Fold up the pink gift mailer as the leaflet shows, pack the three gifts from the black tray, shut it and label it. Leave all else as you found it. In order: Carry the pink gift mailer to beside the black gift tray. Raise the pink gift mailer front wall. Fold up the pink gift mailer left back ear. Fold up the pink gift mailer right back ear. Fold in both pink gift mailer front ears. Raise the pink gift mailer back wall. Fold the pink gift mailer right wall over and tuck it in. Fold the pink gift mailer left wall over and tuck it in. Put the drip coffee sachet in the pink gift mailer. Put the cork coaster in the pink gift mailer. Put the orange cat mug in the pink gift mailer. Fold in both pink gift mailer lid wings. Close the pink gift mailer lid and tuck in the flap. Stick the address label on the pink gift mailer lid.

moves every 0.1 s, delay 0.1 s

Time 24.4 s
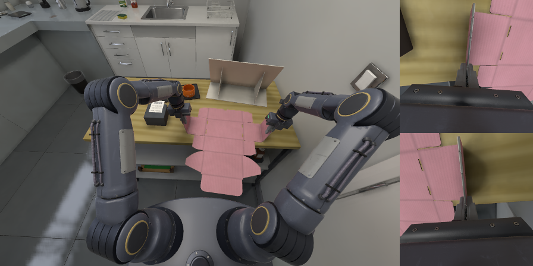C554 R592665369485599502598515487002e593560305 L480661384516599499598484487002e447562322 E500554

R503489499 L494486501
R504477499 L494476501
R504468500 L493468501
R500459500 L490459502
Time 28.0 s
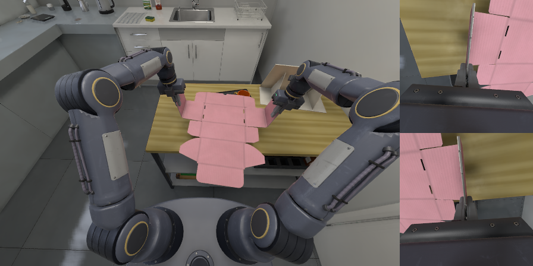C554 R588632370484599502598517487002e588548295 L475628385518598498598482487002e444552312 E500554

B513574498
B513574498
B513575498
B513575498
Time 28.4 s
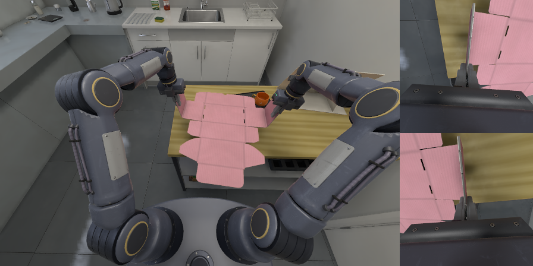C554 R588632370483599502598517487002e591548295 L475628385517598498598483487002e447552312 E500554

B513574498
B513571499
B513570499
B512569498
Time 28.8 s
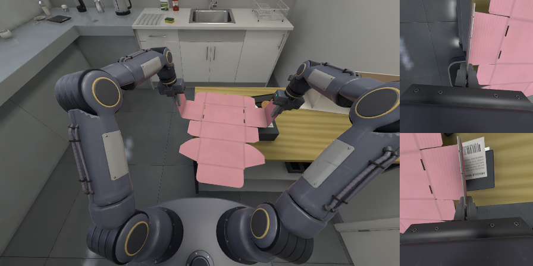C554 R588632370484599502598516487002e588548295 L475628385518598498598482487002e444552312 E500554

B512569498
B512567498
B512563498
B511561498
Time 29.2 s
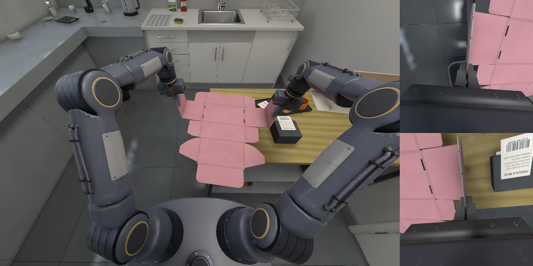C554 R588632370484599502598516487002e588548295 L475628385518598498598482487002e444552313 E500554

B510558499
B509554499
B510553499
B509549499
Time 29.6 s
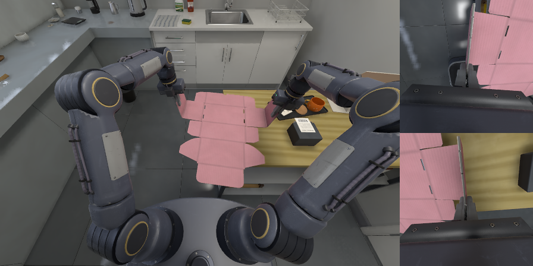C554 R588632370484599502598517487002e591548295 L475628385517598498598482487002e446552312 E500554

B508544499
B507540499
B506536499
B505532499
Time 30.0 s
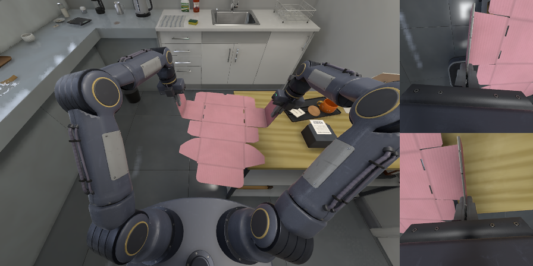C554 R588632370484599502598516487002e588548295 L475628385518598498598482487002e444552312 E500554

B505528499
B505524499
B504518499
B502514500
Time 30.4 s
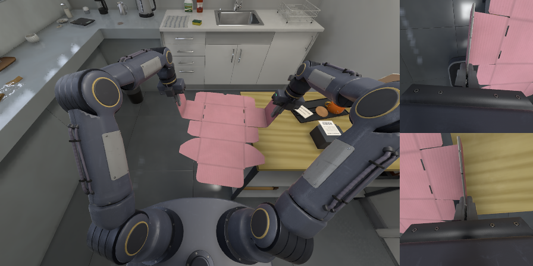C554 R588632370484599502598516487002e589548295 L475628385518598498598482487002e445552312 E500554

B501510500
hold
hold
hold
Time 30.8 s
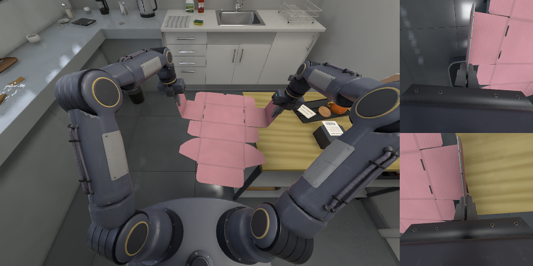C554 R588632370484599502598516487002e588548295 L475628385518598498598482487002e444552312 E500554

hold
hold
R499499499500500500500 L499499499500500500500
B503500500
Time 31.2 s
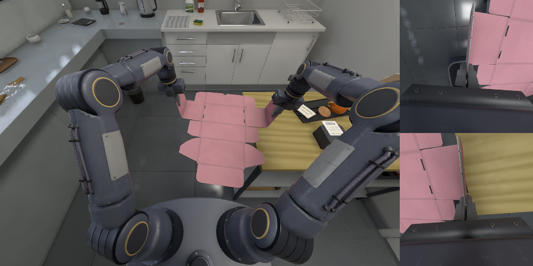C554 R588632370483599502598517487002e588548295 L475628385518598498598482487002e444552312 E500554

B510500500
B520501500
B530502500
B540502500
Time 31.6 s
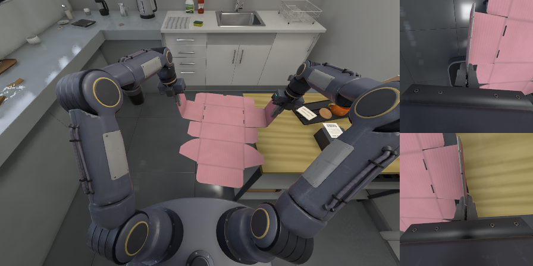C554 R588632371483598502598517487002e588549297 L475628386518598498597482487002e443552314 E500554

B548502500
B554502500
B558503501
B562503501
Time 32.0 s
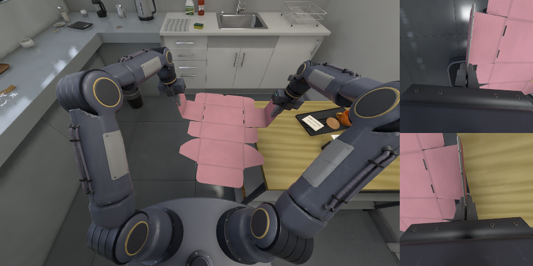C554 R588633371483598502598517487002e588549296 L475628386518598498597482487002e443552313 E500554

B564503500
B563503500
B562503500
B559503500
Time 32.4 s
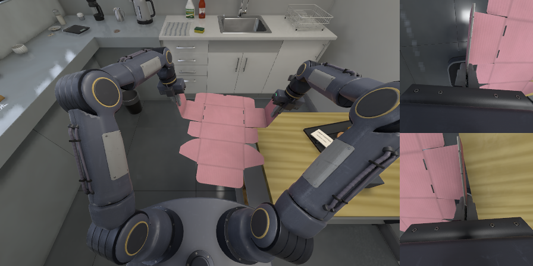C554 R588633370483598502598517487002e588549292 L475628385518598498597482487002e443552309 E500554

B553502500
B547502501
B539502501
B529502500
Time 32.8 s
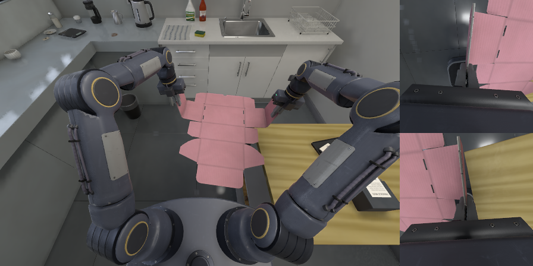C554 R588633370483598502598517487002e588548292 L475628385518598498597482487002e443552310 E500554

B520501500
B510500500
hold
hold
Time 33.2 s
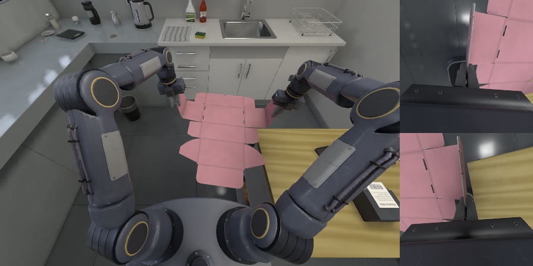C555 R588633370483598502598517487002e588548294 L475628385518598498597482487002e443552311 E500554

hold
hold
hold
hold
